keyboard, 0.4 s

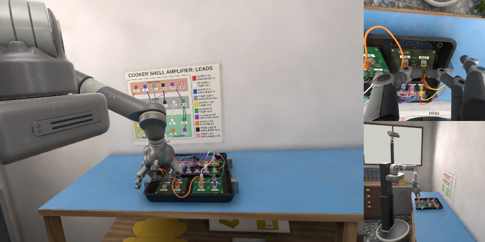R -104 374 732, 0 96 29, -99 -4 12, 4, tips 0 -16 158, 30 95 176, 0 12 161, -30 95 176. Base. Camera 437, -2 19 98, 100 8 0

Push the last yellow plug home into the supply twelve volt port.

> f7 x4
